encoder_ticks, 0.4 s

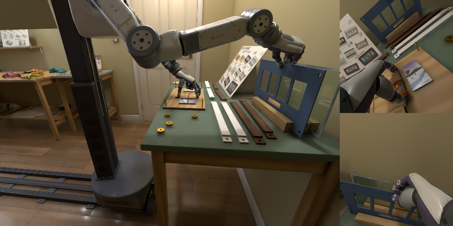R joints 35 28 -9 71 42 -46 19, 743 -339 1004, 36 40 -84, 92 -30 26, 0, tips 16 42 124, 24 54 125, 7 53 125, -10 43 56, -22 42 51. L joints 44 11 -92 94 6 -72 82, 441 -96 829, 2 -6 -100, -97 24 -4, 88, tips 15 4 125, 24 -99 126, 7 -99 125, -10 -42 60, -22 -40 54. Torso joints 810. Base. Camera 299 -889 1078, 5 92 -40, 100 -6 -3
2447,2370,1940,2852,2530,1526,2266,0,16,42,124,24,54,125,7,53,125,-10,43,56,-22,42,51,2549,2175,1006,3119,2113,1234,2979,88,15,4,125,24,-99,126,7,-99,125,-10,-42,60,-22,-40,54,810,0,0,2048

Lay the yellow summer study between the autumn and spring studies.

2447,2369,1941,2854,2528,1526,2268,0,22,80,102,19,34,115,4,27,105,-11,42,56,-22,42,51,2567,2184,1030,3176,2138,1181,2963,90,15,6,124,24,-100,125,6,-100,125,-10,-41,65,-21,-39,59,810,0,0,2048
